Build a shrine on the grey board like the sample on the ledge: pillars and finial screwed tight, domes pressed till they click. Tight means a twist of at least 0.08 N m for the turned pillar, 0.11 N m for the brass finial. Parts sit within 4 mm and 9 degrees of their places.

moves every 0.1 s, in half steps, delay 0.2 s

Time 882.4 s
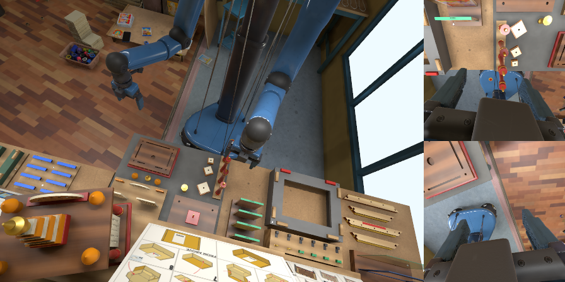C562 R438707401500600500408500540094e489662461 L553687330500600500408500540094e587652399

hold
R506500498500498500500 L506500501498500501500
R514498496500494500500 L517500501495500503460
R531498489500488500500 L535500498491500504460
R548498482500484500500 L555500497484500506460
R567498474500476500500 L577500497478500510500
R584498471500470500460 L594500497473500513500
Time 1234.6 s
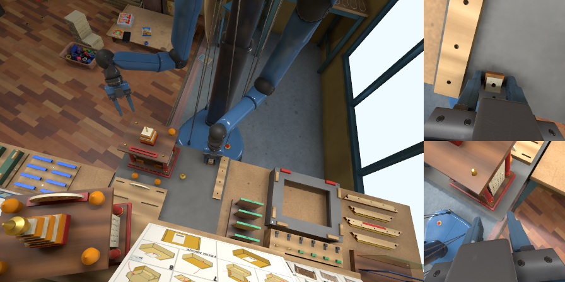C562 R434713392526582449411500454044e487687457 L534757355498598479400500509045e589685425

hold
hold
L500500500500500500467
L500498500
L500490500
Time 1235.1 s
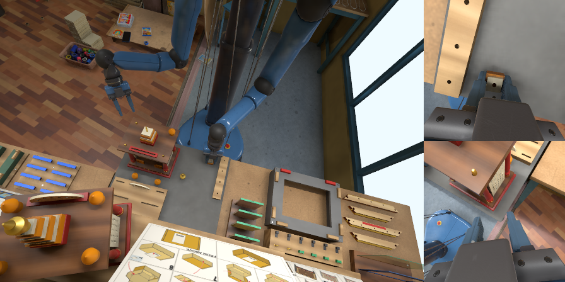C562 R434713392526582449411500454044e487687457 L534757355498598480400500508030e589685425

L500476500
L493454500
L486434500
L471420500500502500500
L457414500498504501500
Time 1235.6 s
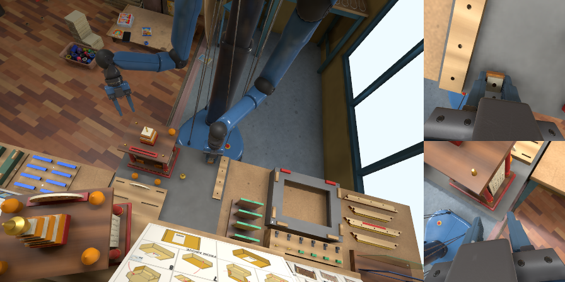C562 R434713392526582449411500454044e487687457 L534751355498598479400500508030e589685425

L447414499
L441416498500504500500
L438418498500506500500
L437420496498504501500
L436420497498504501500
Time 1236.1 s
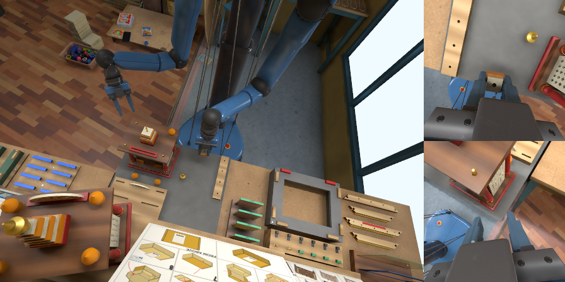C562 R434713392526582449411500454044e487687457 L521728355497598478401499511030e582683421

L435420500498506501500
L435422500
L432424500501504502500
L431426501501506502500
L429426502500506500500
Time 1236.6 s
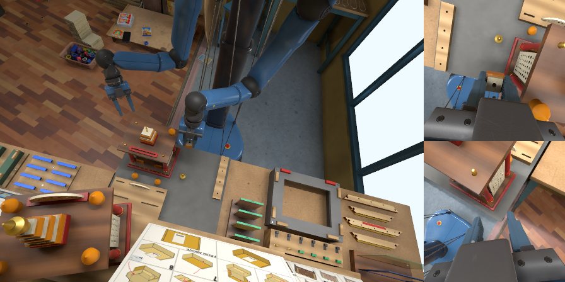C562 R434713392526582449411500454044e487687457 L504706354495597477401499516030e567676413

L428428500500506500500
L425432502500506500500
L421438505500506500500
L420446506502504499500
L426460508502504499500
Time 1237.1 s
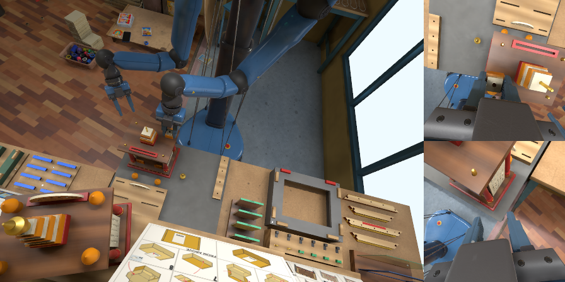C562 R434713392526582449411500454044e487687457 L486688354494597478402498520030e549662406

L438474508502504499500
L454488507
L472500504500502500500
L487510502
L497512499
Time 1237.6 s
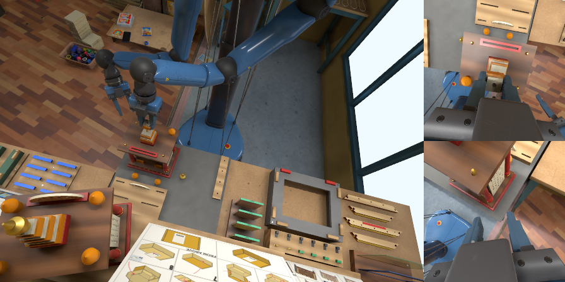C562 R434713392526582449411500454044e487687457 L465677357495598480403500524030e535646404

L500508500
hold
hold
hold
L503500501
L503502501
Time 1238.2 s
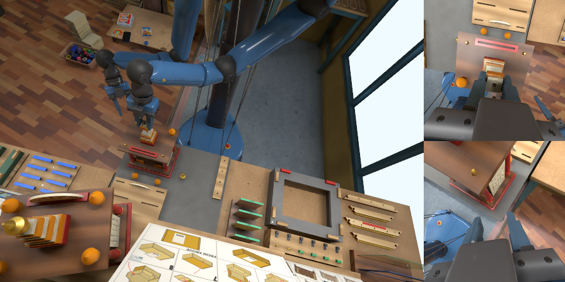C562 R434713392526582449411500454044e487687457 L463679357495598479403500525030e534646404

L503506501
L500508500
L500510500502500499500
L500510500
L500508500
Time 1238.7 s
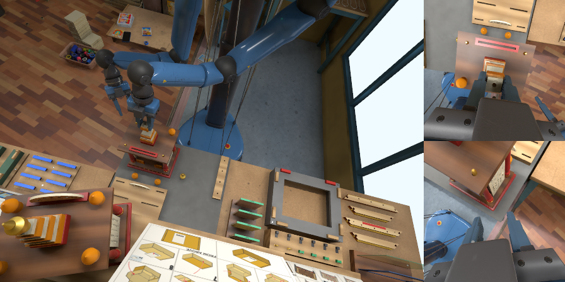C562 R434713392526582449411500454044e487687457 L464681357495598480403500525030e535646404

L501508502
L501508502
L501512502
L501516502
L499512498
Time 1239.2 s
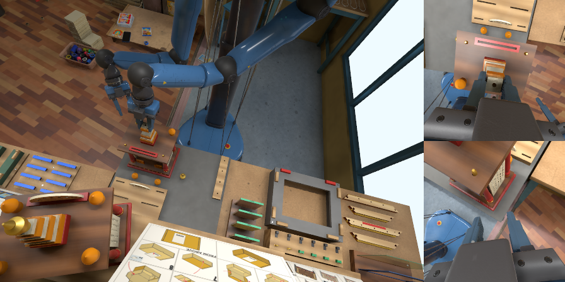C562 R434712392526582449411500454044e487687457 L464683357495598480403500525030e535646404

L500506500
hold
hold
L500498500
hold
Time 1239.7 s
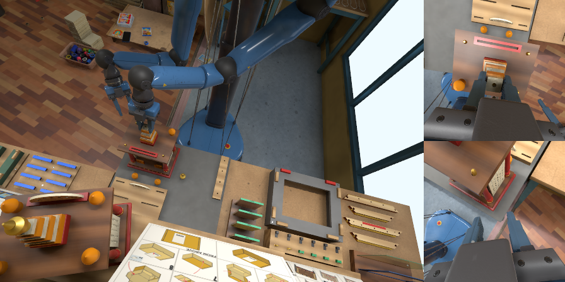C562 R434713392526582449411500454044e487687457 L464685357495598480403500525030e535647404

L500506500
L500514500
L500518500
L500514500500500500513
hold
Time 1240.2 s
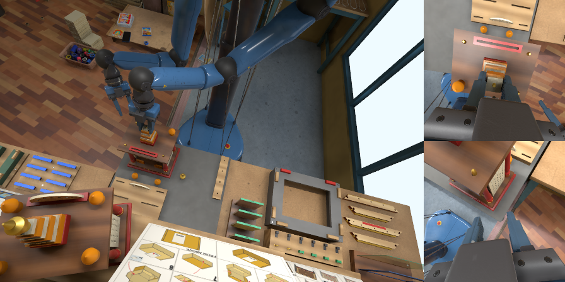C562 R434713392526582449411500454044e487687457 L464687357495598480403500525030e536648405

L501502502
hold
L500498500
L501490502
L501478504
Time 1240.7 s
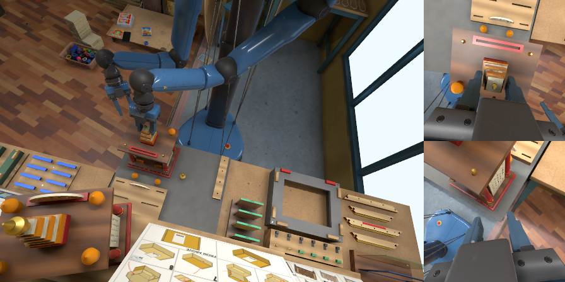C562 R434713392526582449411500454044e487687457 L464689357495598480403500525043e536648405

L502468506
L503464508
L508472504498504501500
L513482498497510502500
L525488491494518502500
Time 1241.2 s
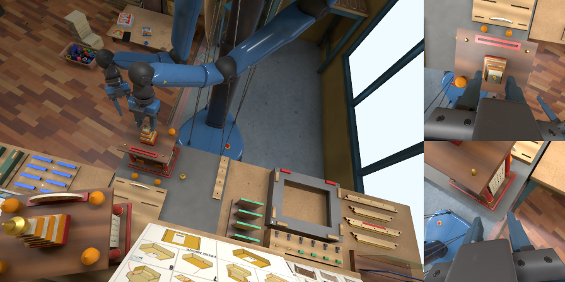C562 R434713392526582449411500454044e487687457 L464682358495598480403500525043e535647405

L534490487492526503478
L541492482491530504500
L544496480489532505500
L546500479489532505500
L546502479490532507500
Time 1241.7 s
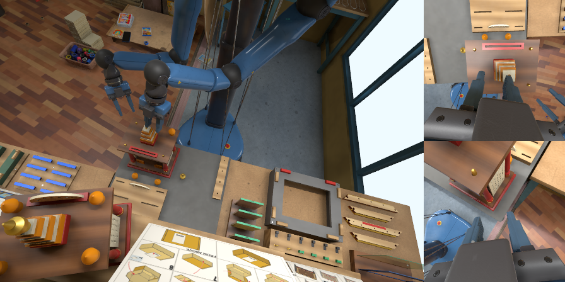C562 R434713392526582449411500454044e487687457 L472679355486596475411499546027e542655405

L548504478490532507500
L549508477490532507500
L548510478491532508500
L546510479491532508500
L541508482493528507500
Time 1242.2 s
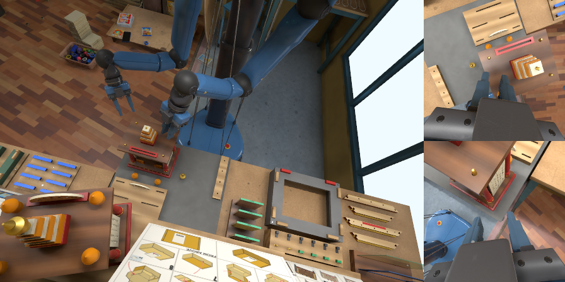C562 R434713392526582449411500454044e487687457 L486680349472592472430500571021e556667406

L533506485494522506500
L522504490496516505500
L513502494498510504500
hold
hold
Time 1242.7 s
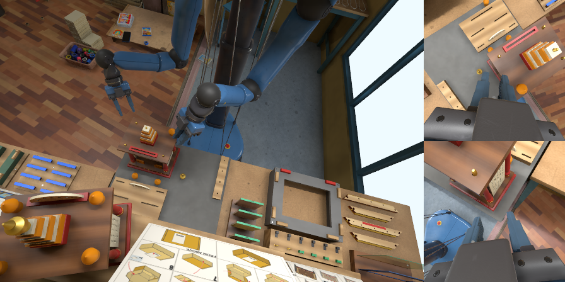C562 R434713392526582449411500454044e487687457 L495682345460588475447500585021e567673406

hold
hold
hold
B503494500
B508484500
B513473500
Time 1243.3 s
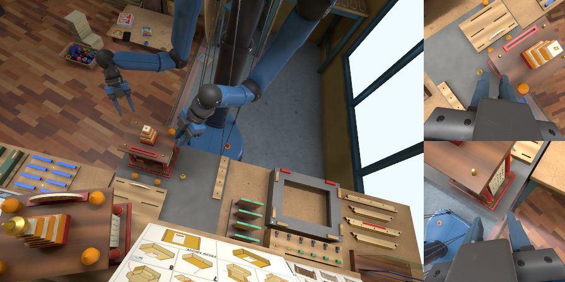C562 R434713392526582449411500454044e487687457 L495682344459588475448500585021e567673406

L489504498 B517463499
B522455499
B525448499
B527445499
B527444499
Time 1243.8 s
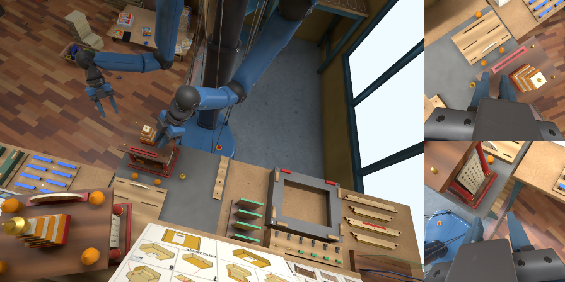C562 R414712387526582449411500455044e469687454 L474682340459588475448500585021e550673402

B527444499
B525447499
B523452499
B520460500
B515469500
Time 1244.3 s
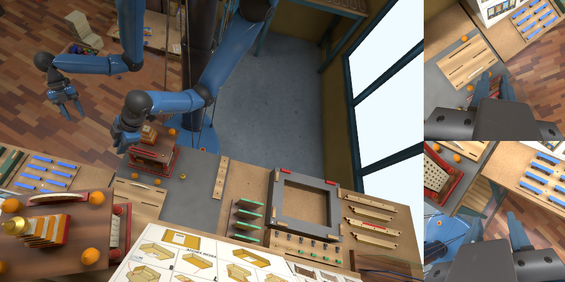C562 R380713380526582449411500455044e436687446 L440682332459588475448500586021e516673394

B510479499
B505489500
hold
hold
hold
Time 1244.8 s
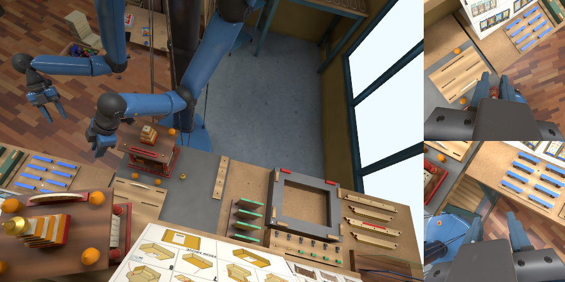C562 R366713377526582449411501455044e420687442 L426682329460588475448500586021e500673390

hold
hold
hold
hold
hold
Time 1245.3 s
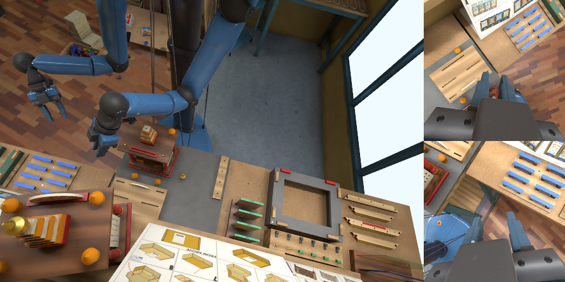C562 R367713377526582449411500455044e420687443 L427682330459588475448500586021e500673390

L509506499498504501500
L513514494499508503500
L521530488498512504500
L530546484497518507500
L540560481497526509500
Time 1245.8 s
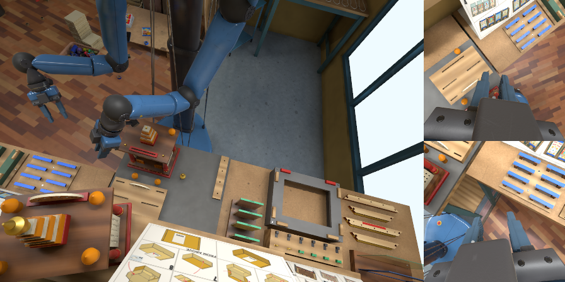C562 R367712377526582449411500455044e420687442 L428683329458587476451500587021e502674391

L549570477497532509500
L555576478498534511500
L555580478496532512500
L550582478496532512500
L549582479498532511500
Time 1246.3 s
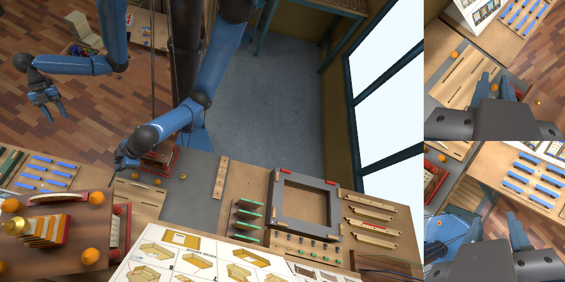C562 R367713377526582449411500455044e420687442 L441703323444582488477499597021e514680393

L548584485498530511500
L547584488498530511500
L541582489501528512500
L535576491499524510500
L528566496500520507500
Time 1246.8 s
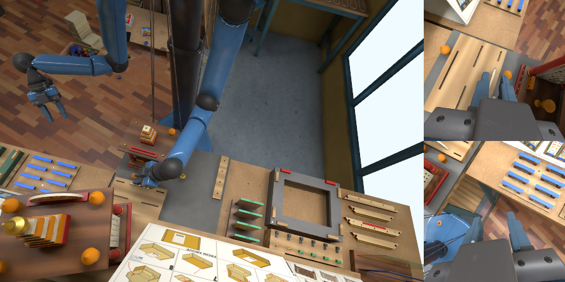C562 R367713377526582449411500455044e420687443 L453724318435576503504500600021e522680391

L518552498501516504500
L507536500499510503500
L501522502
L498510501
L498502501500500500500
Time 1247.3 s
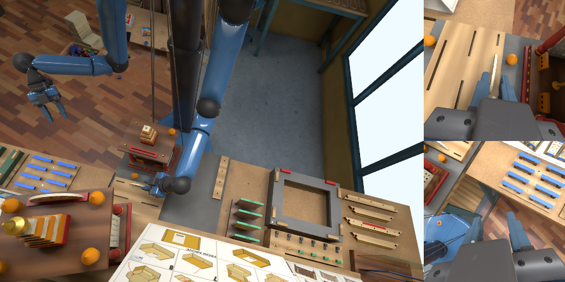C562 R367713377526582449411500455044e420687443 L459741317431571515522500598021e522676382

hold
hold
L496504501
L488512503
L479520504
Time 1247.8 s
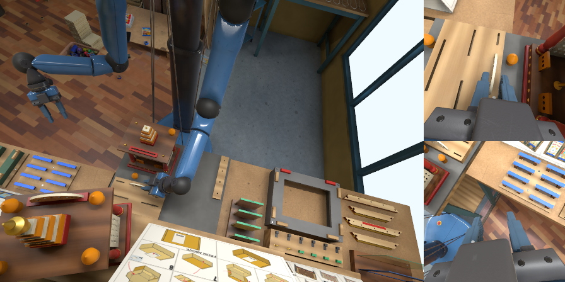C562 R367713377526582449411500455044e420687443 L459742317431571515522500598021e522676381

L473524506
L470526506
L473526506
L482518505
L489512502
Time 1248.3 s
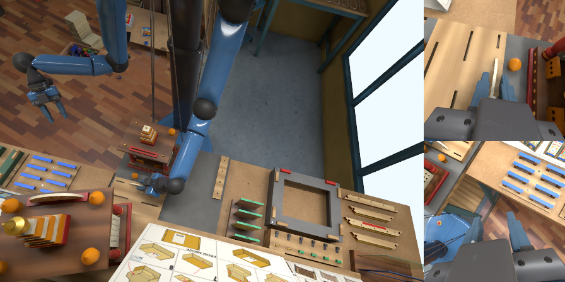C562 R367713377526582449411500455044e420687443 L452748319431571516522500598021e519673378

L496506501
L498500501
hold
L500500500500500500480
L500500500
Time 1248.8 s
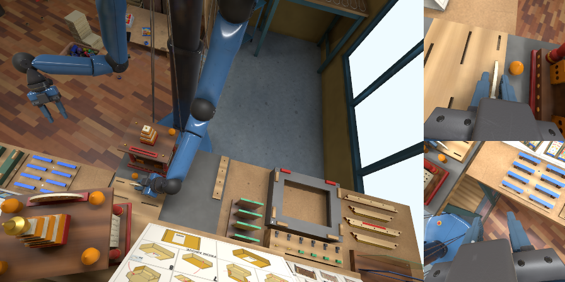C562 R367713377526582449411500455044e420687443 L450751319431571515522500598021e517672376

hold
hold
hold
hold
L500494500
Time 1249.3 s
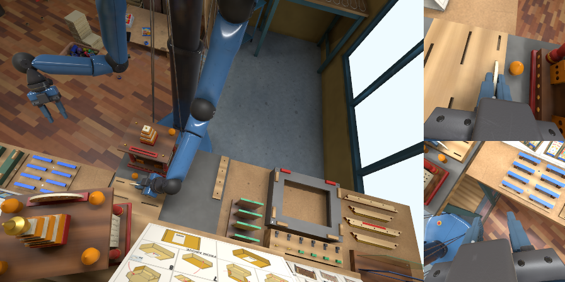C562 R367713377526582449411500455044e420687443 L450751319431571515522500598009e517672376

L500482500
L501468502
L501452502
L501434504500502500500
L504416509
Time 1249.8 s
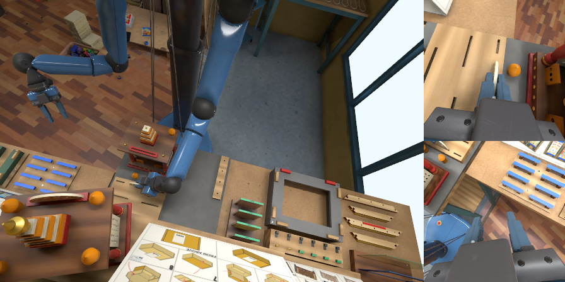C562 R367713377526582449411500455044e420687443 L450746319431571515522500598008e518673379

L504404514501504502500
L506400520
L507400524
L510402529502502499500
L512404540
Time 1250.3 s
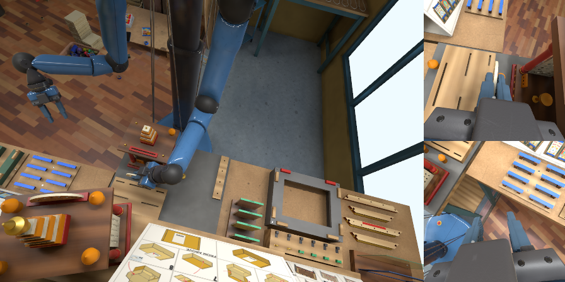C562 R367713377526582449411500455044e420687442 L452721323431571516523500597008e521678387

L514412550501502502500
L516426557
L516446559
L514468553
L511488541
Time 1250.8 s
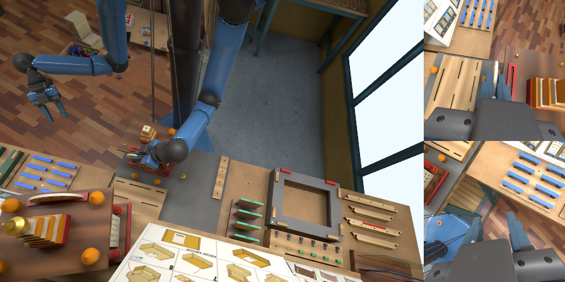C562 R367713377526582449411500455044e420687442 L456698335431571516524501597008e524682395

L507502524
L501512509
L500512500
hold
L500502500
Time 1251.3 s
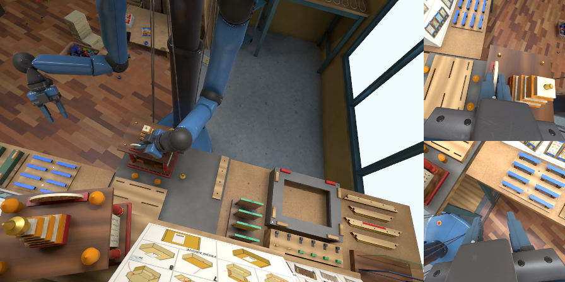C562 R367713377526582449411500455044e420687443 L458697343431571517524500597008e526684402

hold
hold
L501500502499500498500
L503502501498500494500
L503504501500500493500
L500508500
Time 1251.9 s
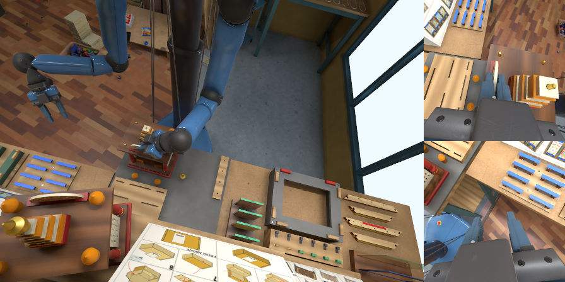C562 R367713377526582449411500455044e420687443 L458697343432571517524500597008e526684402

L498508501
L496504501
L496504501
L498506501499500503500
L501506502501500504500
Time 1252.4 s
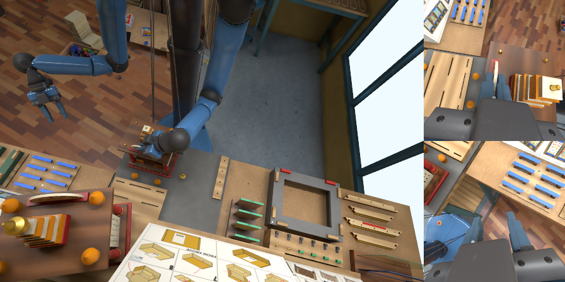C562 R367713377526582449411500455044e420687443 L458699343434573517524499597008e526684402

L501508502501500504500
L502508499502500503500
L502506499
L500506500
hold
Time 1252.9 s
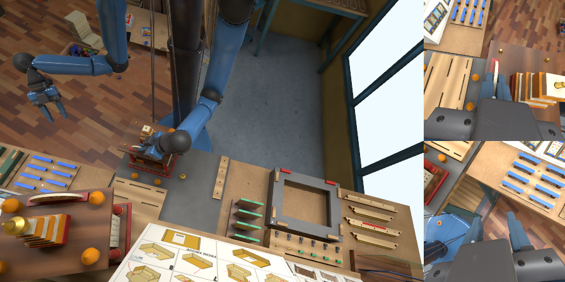C562 R367713377526582449411500455044e420687442 L458701343432571517524500597008e527685403

hold
L499500498
hold
hold
hold
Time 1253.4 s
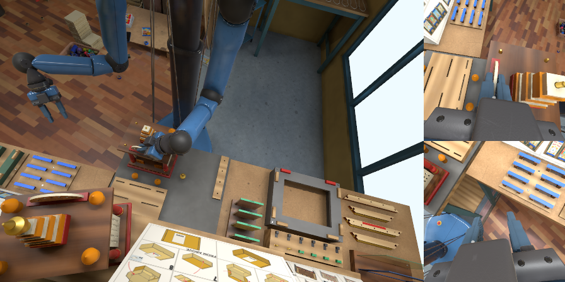C562 R367713377526582449411500455044e420687443 L458701343432571518524499597008e527684403

hold
L500500500
hold
hold
L500500500500500500510
L500500500500500500509
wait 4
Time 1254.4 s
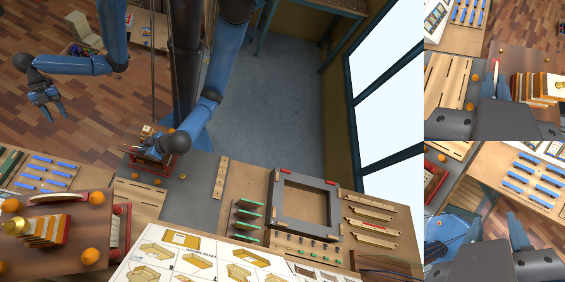C562 R367713377526582449411500455044e420687443 L458701343432571518524499597012e527684402

hold
L506496501
L513490498
L526478495
L535464491
L537464490
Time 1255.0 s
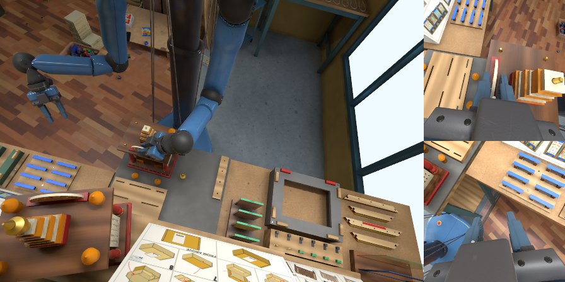C562 R367713377526582449411500455044e420687442 L460699342432571518524499597017e527685402

L528474491500502500500
L521486484497504499500
L519496471492506498527
L519512453489512498500
L522530440488520496500
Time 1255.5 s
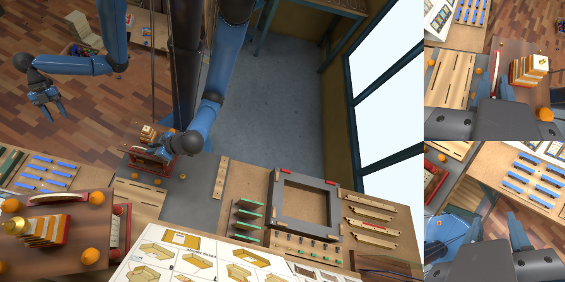C562 R367713377526582449411500455044e420687443 L468692338432571517526501597017e528684399

L520544436486528493500
L512554446487532492500
L507560460489532491500
L502560474489532488500
L500560486491534487500
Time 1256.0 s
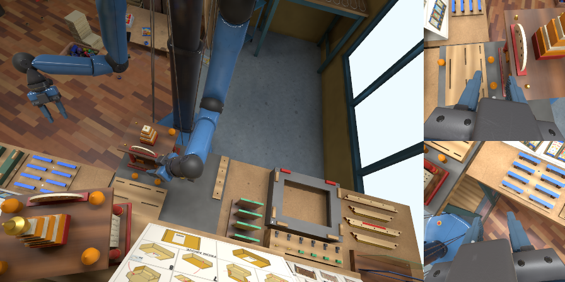C562 R367713377526582449411500455044e420687443 L472703323441577524548510587044e526679386

L498560494493534486500
L499558498493534486500
L498556501493534486500
L498556504493532486500
L499558506493532486500
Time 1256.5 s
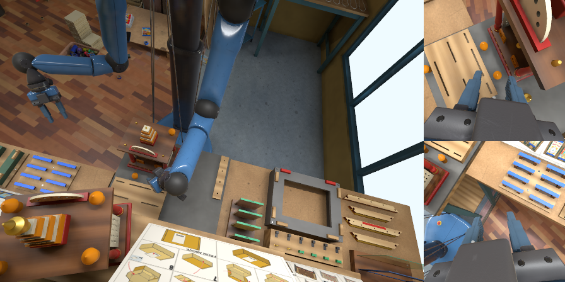C562 R367713377526582449411500455044e420687443 L472720321460585535575508566044e520673377

L499560506491534487500
L500560507489534488500
L499560510489528491500
L498556508491522494500
L498544508495514496500
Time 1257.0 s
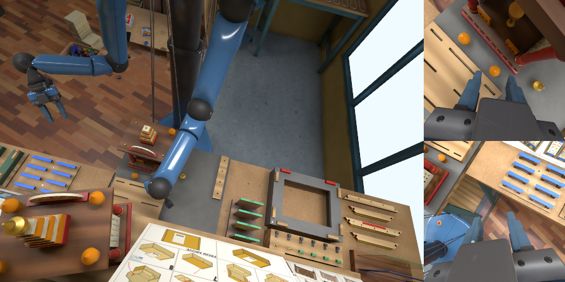C562 R367713377526582449411500455044e420687443 L472737322483591538592501538044e513668372

L498530508496506498500
L499516506
L499506503
hold
hold
